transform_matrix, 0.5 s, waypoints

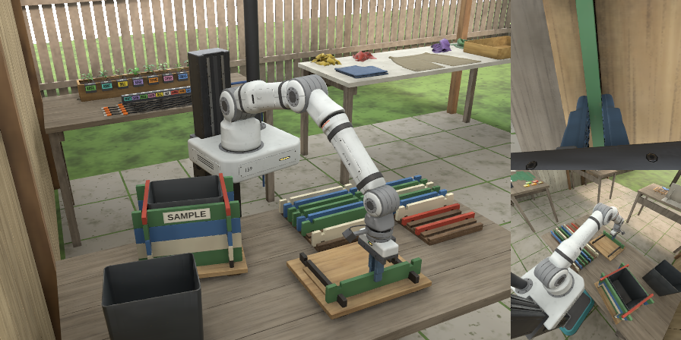R 753 -16 72, 0 0 -100, -98 18 0, 12. Base. Camera 1488 -856 880, -77 49 -41, 55 83 -3
matrix: -0.183 -0.983 0.001 0.753 -0.983 0.183 0.000 -0.016 -0.001 0.000 -1.000 0.072; gripper: 0.012
base: 0.000 0.000 0.000

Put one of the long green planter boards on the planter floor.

matrix: -0.183 -0.983 0.001 0.753 -0.983 0.183 0.001 -0.016 -0.001 -0.001 -1.000 0.069; gripper: 0.000
